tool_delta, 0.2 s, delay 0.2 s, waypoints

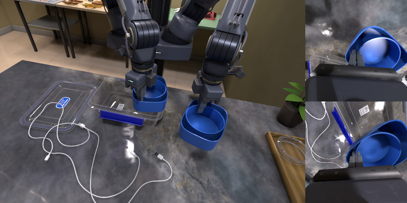R -9 391 447, 0 100 0, 52 0 85, 1. L 197 395 419, 0 100 0, 5 0 -100, 2. Base. Camera 560, 6 67 74, 100 -8 0

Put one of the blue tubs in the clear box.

R543499499500500500499 L494468500500500501499 B500500500
